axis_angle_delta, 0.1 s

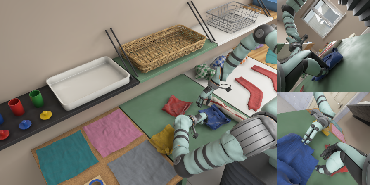R 487 -69 59, -3 1 -100, 22 97 0, 28, tips 13 19 104, 18 60 105, 3 60 105. L 411 -8 19, 0 -54 -84, 0 84 -54, 0, tips 9 -34 104, 16 -42 105, 2 -43 107. Base. Camera -146 796 1028, 64 -42 -65, -58 -81 -4

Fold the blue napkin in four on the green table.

right position: 0.2 0.4 -0.9; rotation: -0.11 -0.06 0.99 5.5; gripper: 2.9; thumb: 0.0 -0.1 0.0; index: 0.0 0.0 0.0; middle: 0.0 0.0 0.0
left position: 0.0 0.0 0.0; thumb: 0.5 -1.9 -0.7; index: 0.0 1.2 -0.5; middle: 0.2 0.9 -0.5
base: 0.0 0.0 0.0
